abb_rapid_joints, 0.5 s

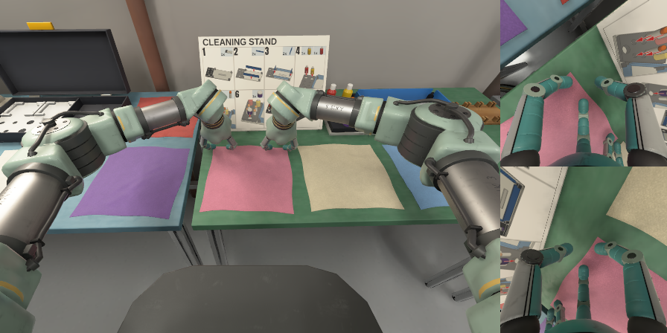R joints 84 20 -95 79 -143 85 43, 661 -91 28, 42 -2 -91, -91 3 -42, 39, tips 0 -27 146, 24 14 147, -24 14 147. L joints 79 21 -86 78 -147 88 33, 666 94 27, 42 -2 -91, 91 -3 42, 40, tips 0 28 147, 24 -14 147, -24 -14 147. Torso joints 350. Base. Head 0 48. Camera 106 0 533, 66 0 -75, 0 -100 0
T_ROB_R: MoveAbsJ [83.9,19.6,-94.6,79.1,-142.5,85.0,42.9], vmax, fine, tool0;
T_ROB_R: g_MoveTo 39.2;
T_ROB_R: Set_thumb [0.0,-27.4,146.4];
T_ROB_R: Set_index [24.0,13.9,146.7];
T_ROB_R: Set_middle [-23.9,13.8,146.8];
T_ROB_L: MoveAbsJ [78.9,20.5,-85.8,78.2,-147.4,88.3,33.2], vmax, fine, tool0;
T_ROB_L: g_MoveTo 39.8;
T_ROB_L: Set_thumb [0.0,28.0,147.0];
T_ROB_L: Set_index [24.2,-14.0,146.7];
T_ROB_L: Set_middle [-24.0,-14.1,146.6];
Set_torso [350.4];
Set_base [0.0,0.0,0.0];
Set_head [-0.1,48.0];

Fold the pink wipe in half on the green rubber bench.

T_ROB_R: MoveAbsJ [83.5,19.5,-94.7,78.9,-142.8,84.6,43.0], vmax, fine, tool0;
T_ROB_R: g_MoveTo 39.7;
T_ROB_R: Set_thumb [0.0,-27.6,146.4];
T_ROB_R: Set_index [24.0,14.1,146.5];
T_ROB_R: Set_middle [-24.0,14.0,146.5];
T_ROB_L: MoveAbsJ [78.5,20.4,-85.8,77.8,-147.5,87.9,33.3], vmax, fine, tool0;
T_ROB_L: g_MoveTo 40.2;
T_ROB_L: Set_thumb [0.0,28.6,146.9];
T_ROB_L: Set_index [24.1,-14.1,146.7];
T_ROB_L: Set_middle [-24.2,-14.3,146.7];
Set_head [0.0,48.0];
